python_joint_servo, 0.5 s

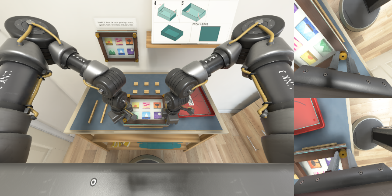R joints 103 12 -115 132 -65 -5 112, 361 -115 75, 0 0 -100, -100 -6 0, 24. L joints 103 14 -115 133 -65 -5 -113, 363 128 76, 0 0 -100, -68 74 0, 22. Torso joints 707. Base. Head 0 53. Camera 124 1 595, 61 0 -79, 0 -100 0
right.servo_j([1.794, 0.210, -2.015, 2.301, -1.128, -0.091, 1.963])
right.gripper.move(0.024)
left.servo_j([1.793, 0.243, -2.015, 2.314, -1.141, -0.091, -1.968])
left.gripper.move(0.022)
torso.move(0.707)
base.move(0.000, 0.000, 0.000)
head.move(0.001, 0.918)

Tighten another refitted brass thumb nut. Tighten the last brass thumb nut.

right.servo_j([1.792, 0.213, -2.014, 2.303, -1.131, -0.093, 2.745])
right.gripper.move(0.000)
left.servo_j([1.788, 0.243, -2.010, 2.320, -1.148, -0.098, -2.743])
left.gripper.move(0.000)
